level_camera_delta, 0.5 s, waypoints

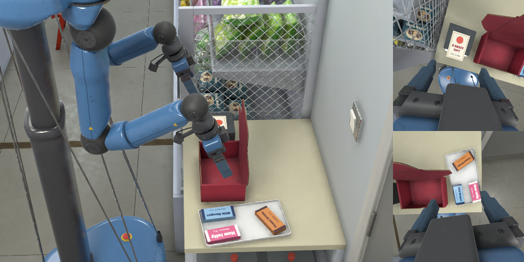R 73 1147 1234, 37 93 6, 15 0 -99, 94. L -25 1146 1624, 37 93 6, 15 0 -99, 94. Base. Camera 1407, 0 64 77, 100 1 0

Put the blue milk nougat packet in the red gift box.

R497498504499500500500 L497500504499500500500 B514485528
